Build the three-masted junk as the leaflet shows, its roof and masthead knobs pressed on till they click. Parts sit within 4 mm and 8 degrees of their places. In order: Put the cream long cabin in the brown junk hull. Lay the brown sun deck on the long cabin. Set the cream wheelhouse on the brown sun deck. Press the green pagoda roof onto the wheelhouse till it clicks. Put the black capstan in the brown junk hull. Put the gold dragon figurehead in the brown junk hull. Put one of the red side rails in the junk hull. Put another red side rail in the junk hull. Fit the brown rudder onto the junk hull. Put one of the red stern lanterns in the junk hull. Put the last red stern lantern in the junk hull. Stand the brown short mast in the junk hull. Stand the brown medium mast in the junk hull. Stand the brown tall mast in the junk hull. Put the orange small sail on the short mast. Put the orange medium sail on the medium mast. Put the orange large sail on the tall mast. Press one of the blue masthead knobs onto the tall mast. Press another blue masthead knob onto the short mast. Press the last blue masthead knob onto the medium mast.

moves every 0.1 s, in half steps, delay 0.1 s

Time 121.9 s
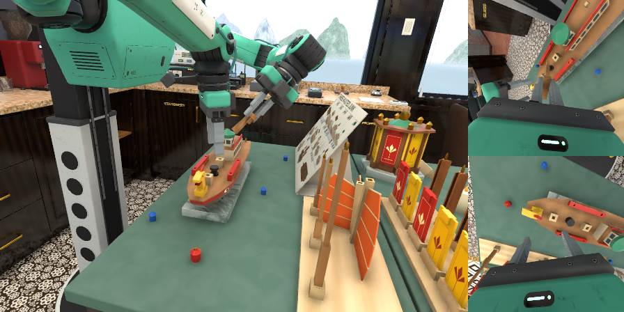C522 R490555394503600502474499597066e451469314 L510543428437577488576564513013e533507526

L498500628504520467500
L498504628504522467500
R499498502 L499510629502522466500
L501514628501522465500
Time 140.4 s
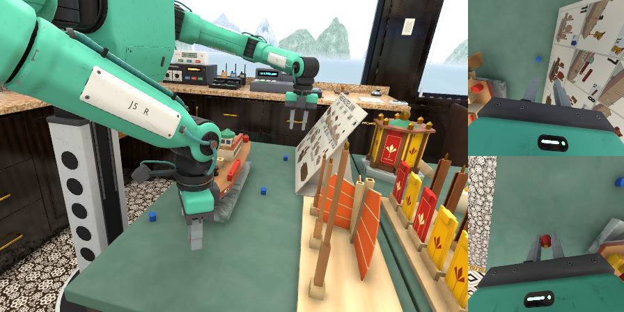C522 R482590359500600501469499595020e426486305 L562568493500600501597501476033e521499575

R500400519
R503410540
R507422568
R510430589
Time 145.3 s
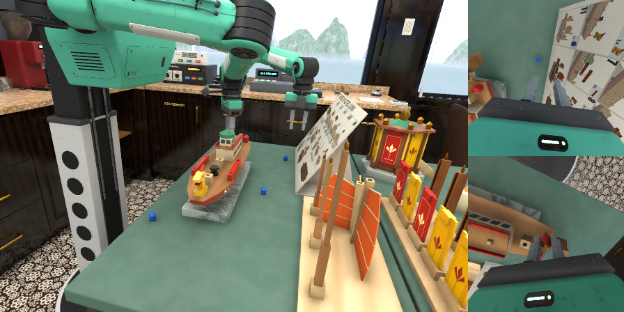C522 R498576489500600500471500596020e504491400 L562568494500600501597501476033e521499575

R498516499
R498516499
R498514499
R498510499
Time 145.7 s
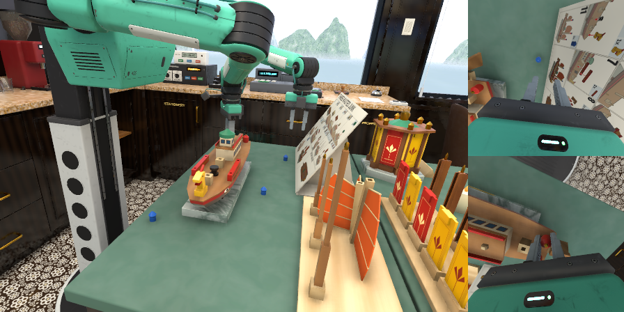C522 R498579489500600500471500596020e504493401 L562568494500600501597501476033e521499575

R497504498
hold
hold
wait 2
R498500499500500500513
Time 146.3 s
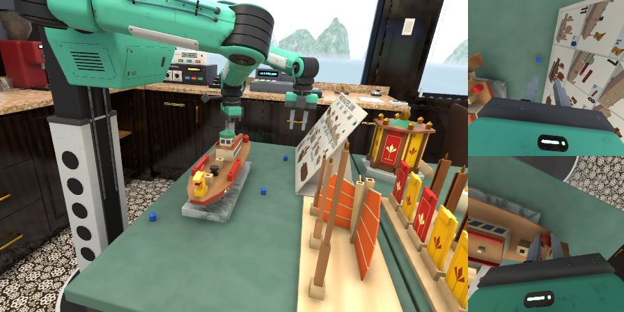C522 R498581489500600500471500596020e504494401 L562568494500600501597501476033e521499575

hold
hold
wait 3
R497488498
R497474498
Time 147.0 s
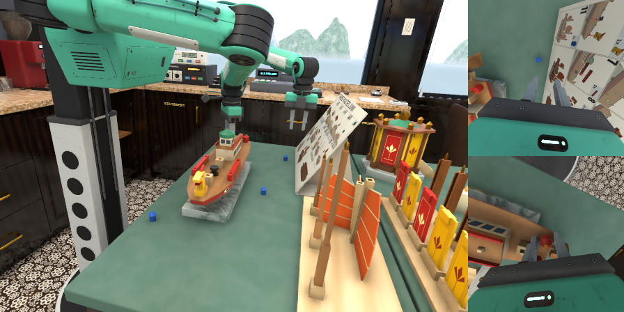C522 R498581489500600500471500596033e504494401 L562568494500600501597501476033e521499575

R499450497500502500500
R501434494e505458489
R512426477500504500500
R524428458500508500500
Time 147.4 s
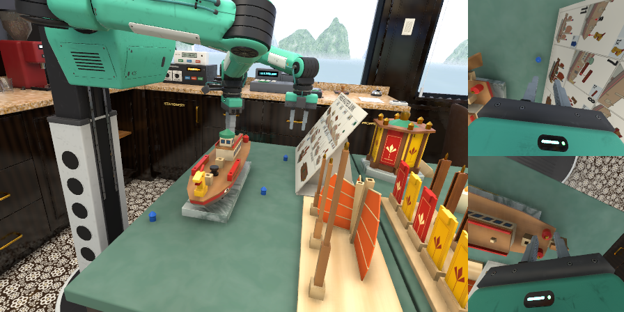C522 R499571488500600500472500596033e505488399 L562568494500600501597501476033e521499575

R540436433500512500500
R552442412500514500500
R559450402500516500500
R558458399499518502500
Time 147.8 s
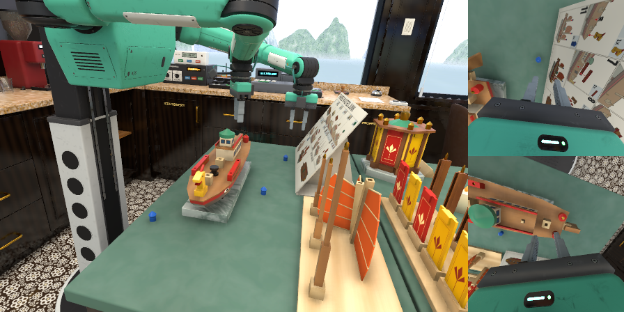C522 R507557475500600500479500598033e503479384 L562568494500600501597501476033e521499575

R559466398499520502500e475476416
R561470399500520500500e472476421
R564474398498520499500e470482427
R563478395498520499500e468490430
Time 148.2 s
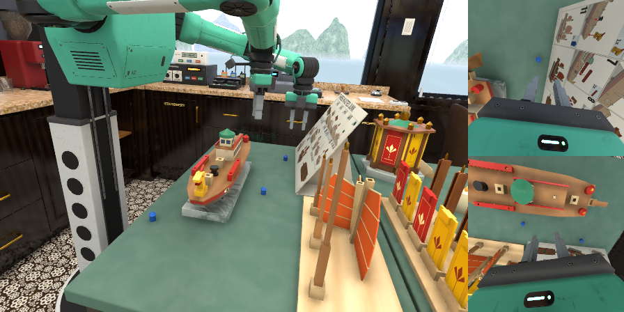C522 R521550453499600500494500600033e498474365 L562568494500600501597501476033e521499575

R563482395500520500500e468496435
R563486395500520500500e468496442
R563490395498520499500e471502451
R563494395498520499500e473502457
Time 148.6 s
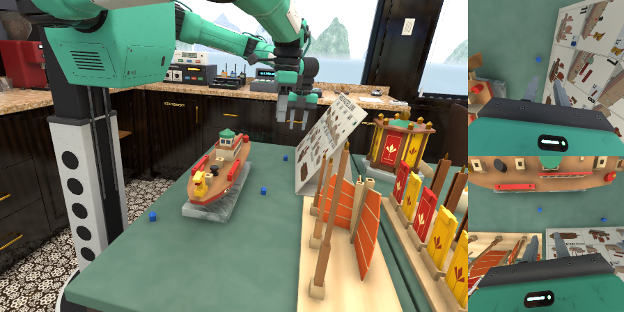C522 R535546431499600500509500600033e491472351 L562568493500600501597501476033e521499575

R562500397500518500500e476506464
R560506401501514498500e484510476
R551514414499512497500
R540520433498510499500
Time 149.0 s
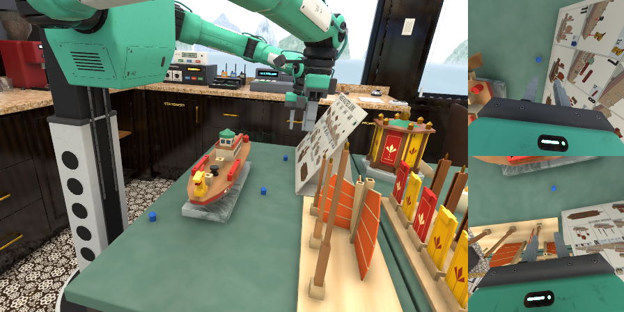C522 R549547409499600500522500598033e485473343 L562568493500600501597501476033e521499575

R524526458
R510528480500502500500
R501524494
R498518499
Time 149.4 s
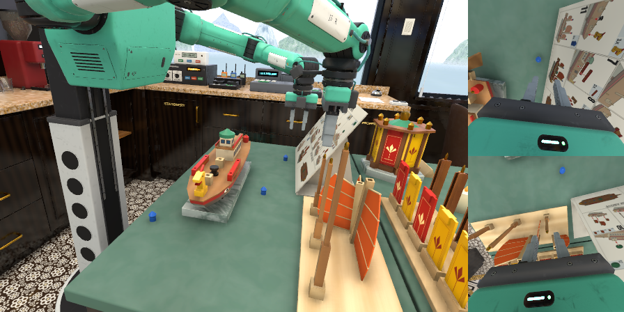C522 R555552399499600500526500597033e484476341 L562568493500600501597501476033e521499575

R497510501
hold
hold
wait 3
R498508503
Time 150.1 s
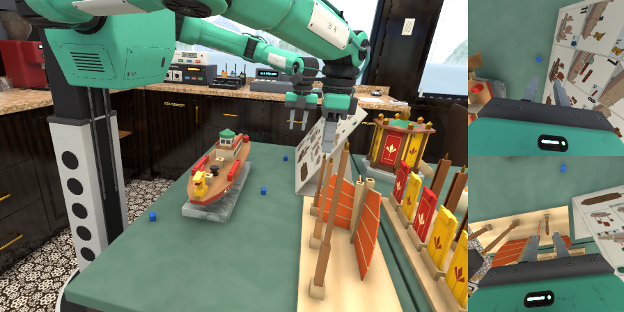C522 R555555398499600500526500596033e484478341 L562568493500600501597501476033e521499575

R499522506
R500542504
R500556500e507528511
R498560499e505528510
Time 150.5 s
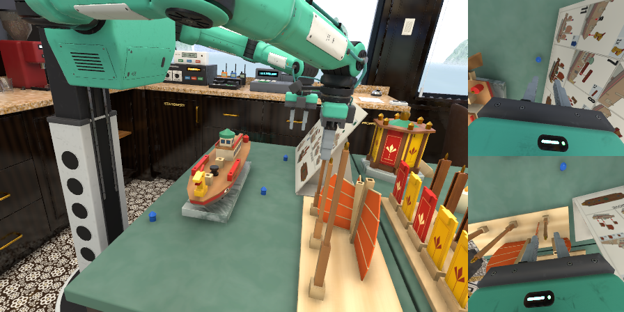C522 R555562399499600500526500597033e485481342 L562568493500600501597501476033e521499575

R498548499
R496534500
R498518499499502497500
R497508501
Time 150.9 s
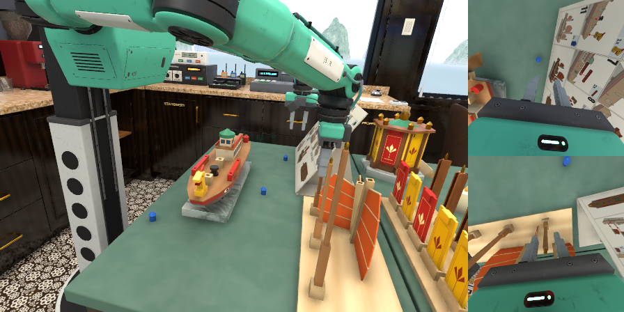C522 R555571399499600500526500596033e486486344 L562568493500600501597501476033e521499575

hold
hold
R498498499500500500467
hold
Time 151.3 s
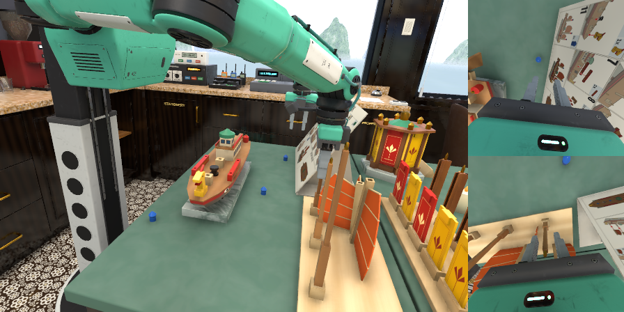C522 R555572400500600500527500596029e486487344 L562568493500600501597501476033e520499575

hold
hold
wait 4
R496486500
R496474500
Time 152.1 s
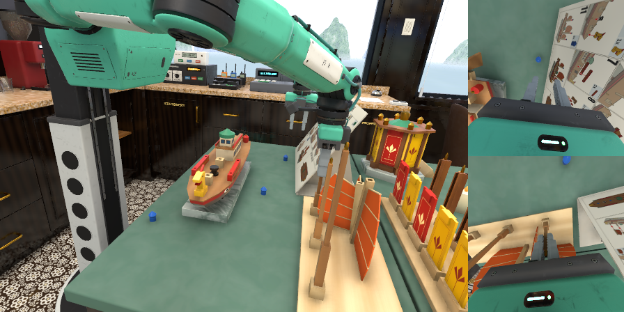C522 R556572399500600499527501596007e486487344 L562568493500600501597501476033e521499575

R498460499
R497450501
R493434503e499466497
R488422511e499458497 Le503496495
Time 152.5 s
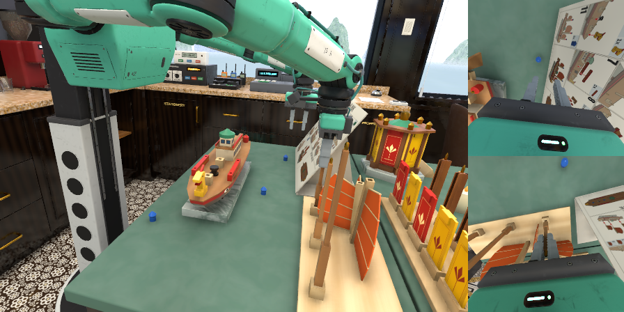C522 R556564400500600500527500596007e485483343 L562568493500600501597501476033e521499575

R475414532500498500500e502454504
R458418556
R448426576
R439436590
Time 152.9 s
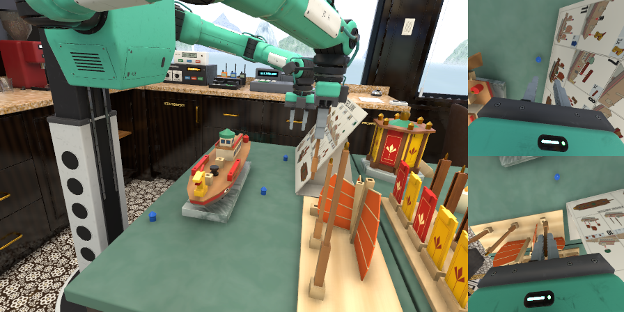C522 R551548406500600500526500596007e485473342 L562568493500600501597501476033e521499575

R435448596500498500500e519468533
R432454597e522468540
R431462599501498503500e525474546
R430466600
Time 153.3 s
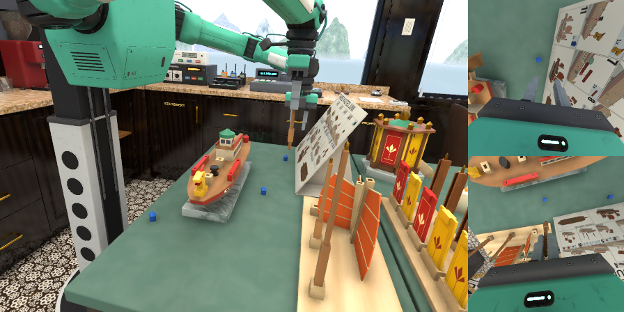C522 R538536427501600499525500597007e488465349 L562568494500600501597501476033e521499575

R430472600502498501500
R430476600
R429482602500498500500
R429488602500498500500e528484579
